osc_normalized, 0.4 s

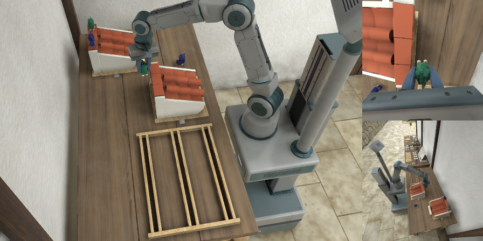R 514 -234 177, 8 1 -100, 98 20 8, 29. Base. Camera 545 830 1169, -11 -61 -79, -99 17 1

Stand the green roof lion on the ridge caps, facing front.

[-0.253, -0.170, 0.057, 0.002, -0.005, -0.145, 0.67, 0.000, 0.000, 0.000]
